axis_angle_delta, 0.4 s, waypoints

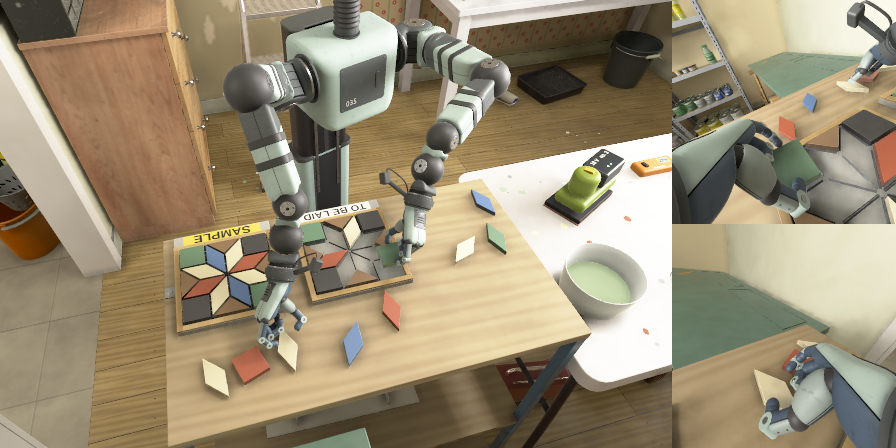R 559 -487 38, 60 8 -79, 12 -99 -1, 27, tips 13 12 91, 13 67 91, 5 36 63, -8 34 55. L 513 -196 59, -19 -49 -85, -94 34 1, 32, tips 13 -8 94, 13 -69 93, 5 -38 53, -8 -36 47. Base. Camera 1001 -659 874, -57 37 -73, 55 83 -1

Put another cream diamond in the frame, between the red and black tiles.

right position: 0.6 -0.8 -1.1; rotation: -0.02 -0.25 0.97 3.4; thumb: 0.0 0.0 0.0; index: 0.0 0.0 0.0; middle: 0.0 0.0 0.0; ring: 0.0 0.0 0.0
left position: 0.4 -1.1 -0.8; rotation: 0.42 -0.27 0.87 1.3; gripper: 1.7; thumb: 0.1 -0.6 0.0; index: 0.1 0.5 -0.1; middle: 0.0 0.0 0.0; ring: 0.0 0.0 0.0
